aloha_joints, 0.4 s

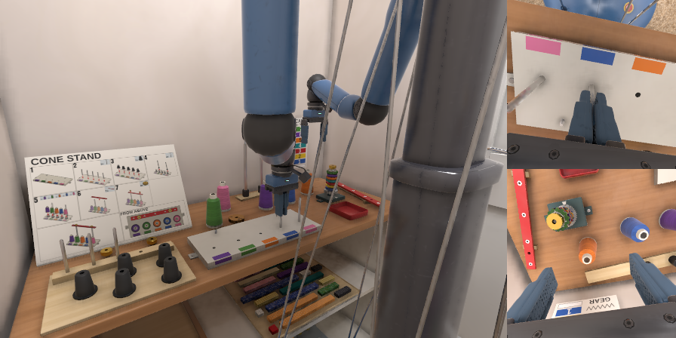R joints 12 14 99 0 -113 -12, 502 -307 257, 0 0 -100, 0 100 0, 94. L joints -42 -6 90 0 -84 43, 311 5 77, 0 0 -100, -1 100 0, 7. Torso joints 830. Base. Camera -324 498 424, 82 -51 -25, -52 -85 0
[-0.741, -0.101, 1.568, -0.003, -1.465, 0.749, 0.07, 0.213, 0.247, 1.720, 0.000, -1.967, -0.213, 1.00, 0.830, 0.000, 0.000, 0.000]

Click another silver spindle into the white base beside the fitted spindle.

[-0.740, -0.101, 1.573, -0.002, -1.470, 0.749, 0.30, 0.213, 0.247, 1.720, 0.000, -1.966, -0.213, 1.00, 0.831, 0.000, 0.000, 0.000]
